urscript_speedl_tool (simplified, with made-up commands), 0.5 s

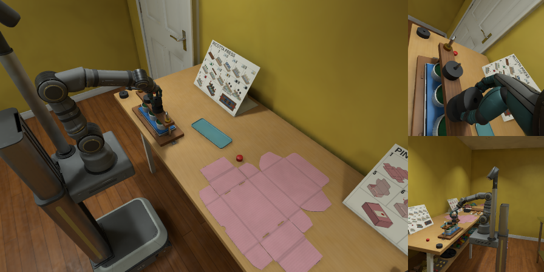R -239 718 968, 2 100 0, 30 -1 95, 46, tips 13 11 105, 20 69 105, 5 69 105. Base. Camera 1780, 0 71 71, 100 0 0

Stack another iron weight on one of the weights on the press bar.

speedl(in_tool([0.000, -0.001, 0.020, 0.00, 0.00, 0.00]), a=5)
rq_move(157)
set_thumb([-0.001, -0.008, 0.004])
set_index([0.001, 0.004, 0.000])
set_middle([0.001, 0.005, 0.002])
set_base([0.000, 0.000, 0.000])
